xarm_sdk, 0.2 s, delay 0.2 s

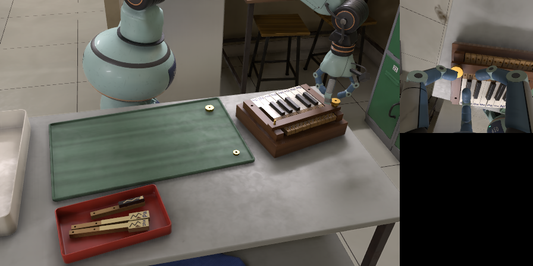R 542 -344 118, 0 0 -100, -100 -9 0, 37, tips 0 -27 133, 23 13 133, -23 13 133. Base. Camera 192 -1398 818, -2 78 -63, 100 4 1
arm.set_servo_cartesian([542.3, -343.8, 117.6, -179.7, 0.1, -84.7])
arm.set_gripper_position(224)
arm.move_thumb(0.0, -26.7, 132.7)
arm.move_index(23.3, 13.3, 133.1)
arm.move_middle(-23.0, 13.5, 132.5)
base.move(0.0, 0.0, 0.0)

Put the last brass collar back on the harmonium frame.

arm.set_servo_cartesian([487.1, -370.6, 119.4, -180.1, 0.1, -67.7])
arm.set_gripper_position(227)
arm.move_thumb(0.0, -26.6, 132.8)
arm.move_index(23.8, 13.2, 133.1)
arm.move_middle(-23.1, 13.5, 132.4)
base.move(0.0, 0.2, 0.0)
